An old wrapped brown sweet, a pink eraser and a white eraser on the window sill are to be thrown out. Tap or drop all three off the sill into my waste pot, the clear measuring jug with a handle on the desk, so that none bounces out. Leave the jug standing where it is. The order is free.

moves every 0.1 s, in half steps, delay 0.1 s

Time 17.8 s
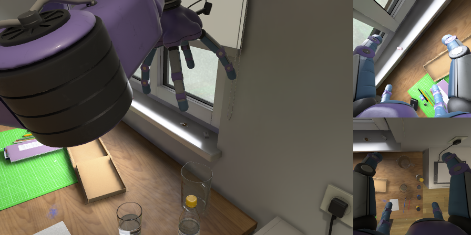C525 R509551411529595515490519402195t500390679i609500679m500609679r391500679 L414577545543586527554499416195t500610679i610500679m500390679r390500679

hold
Ri503500499r497500499
Ri513500494r487500494
Ri523500489r477500489
Ri526500486r474500486
Ri522500486r478500486
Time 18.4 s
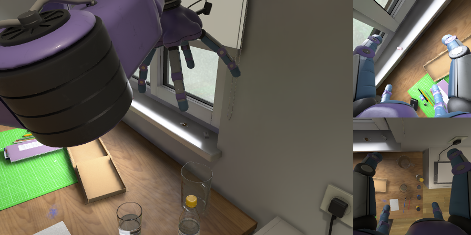C525 R509551411529595515490519402195t500390679i630500670m500609679r370500670 L414577545543586527554499416195t500610679i610500679m500390679r390500679

Ri516500488r484500488
hold
hold
R499502502
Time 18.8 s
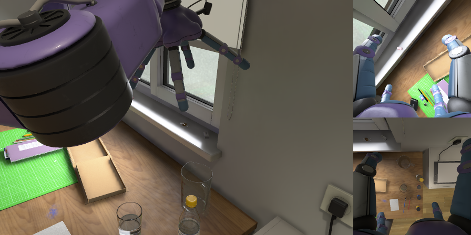C525 R509551411529595515490519402195t500390679i645500658m500609679r355500658 L414577545543586527554499416195t500610679i610500679m500390679r390500679

R493512512501492503500
R484526525503484506500
R471542539506476510500
R464552549508470514500
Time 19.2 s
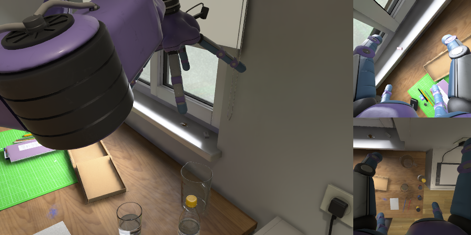C525 R506557416523595520499520402195t500390679i645500658m500609679r355500658 L414577545543586527554499416195t500610679i610500679m500390679r390500679

R457554554510466515500
R451554555512464516500
R447552555514466517500
R446550557514466517500
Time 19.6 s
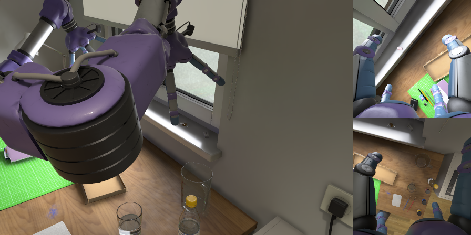C525 R495568427506595531520529406195t500390679i645500658m500609679r355500658 L414577545543586527554499416195t500610679i610500679m500390679r390500679

R442546555516468516500
R442542555518470517500
R470540550521480521500
R507540554525492525500
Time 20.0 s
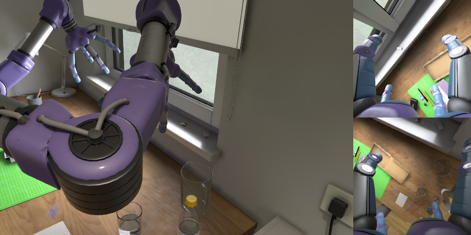C525 R484577438487590542534543417195t500390679i645500658m500609679r354500658 L414577545543586527554499416195t500610679i610500679m500390679r390500679

R529546550528502527500
R531546547531506526500
R529548543532510525500
R527552542533512523500
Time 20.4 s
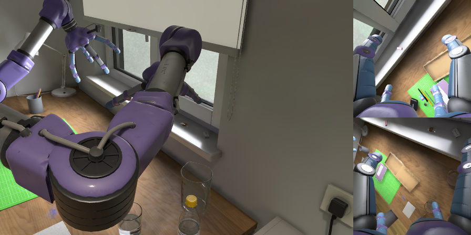C525 R488586449472576559522565427195t500390679i646500658m500609679r354500658 L414577545543586527554499416195t500610679i610500679m500390679r390500679

R524550536532516520500
R521550532531518517500
R517546528531520517500
R516542525531524515500
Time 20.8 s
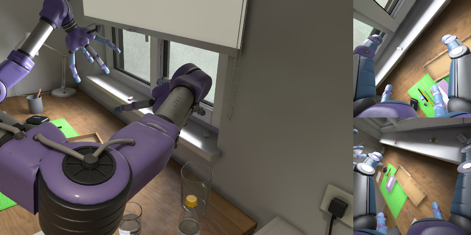C525 R492595456470556577505582442195t500390679i646500658m500609679r354500658 L414577545543586527554499416195t500610679i610500679m500390679r390500679

R515538518529526514500
R515534515527528513500
R515530510524532511500
R514526508522534510500
